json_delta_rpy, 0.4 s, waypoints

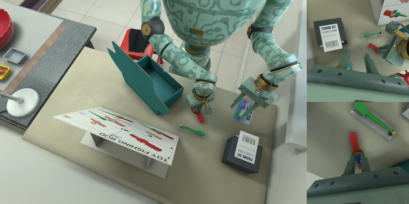R 365 111 812, 8 7 -99, 69 -72 1, 17. L 370 256 940, 46 -21 -86, -44 -90 -2, 42. Base. Camera 710 58 1581, -36 -18 -92, -37 93 -4

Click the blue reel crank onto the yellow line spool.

{"right": {"position": {"x": 0.4, "y": -0.9, "z": -16.8}, "rotation": {"roll": -0.3, "pitch": 0.2, "yaw": -0.1}, "grip": 0.00}, "left": {"position": {"x": 1.0, "y": 0.4, "z": -0.3}}}
